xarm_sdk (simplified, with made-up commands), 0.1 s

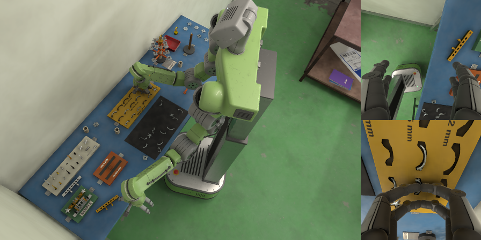R 458 -161 11, -4 -19 -98, 98 -21 0, 0, tips 19 -7 131, 18 6 131, -18 6 131, -18 -6 131. L 297 532 129, 0 0 -100, 98 -18 0, 126, tips 18 74 147, 18 -74 147, -18 -74 147, -18 74 147. Base. Camera 150 791 1505, 2 -47 -88, -97 -21 9
right.set_servo_cartesian([458.0, -161.0, 11.1, -180.0, 11.0, 78.2])
right.set_gripper_position(0)
right.move_thumb(19.0, -6.7, 131.2)
right.move_index(18.4, 6.3, 131.3)
right.move_middle(-18.4, 5.6, 130.9)
right.move_ring(-18.4, -5.8, 130.9)
left.set_servo_cartesian([297.5, 532.4, 128.7, 179.9, 0.0, 79.9])
left.set_gripper_position(850)
left.move_thumb(18.4, 74.0, 146.6)
left.move_index(18.4, -74.1, 146.5)
left.move_middle(-18.4, -74.1, 146.5)
left.move_ring(-18.4, 74.1, 146.5)
base.move(0.0, 0.0, 0.0)

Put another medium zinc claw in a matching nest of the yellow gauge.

right.set_servo_cartesian([457.9, -160.8, 11.3, -180.0, 10.9, 78.2])
right.set_gripper_position(3)
right.move_thumb(19.0, -8.7, 131.2)
right.move_index(18.4, 7.3, 131.2)
right.move_middle(-18.4, 6.5, 130.9)
right.move_ring(-18.4, -6.7, 130.8)
left.set_servo_cartesian([297.5, 532.5, 128.6, 179.9, 0.0, 79.9])
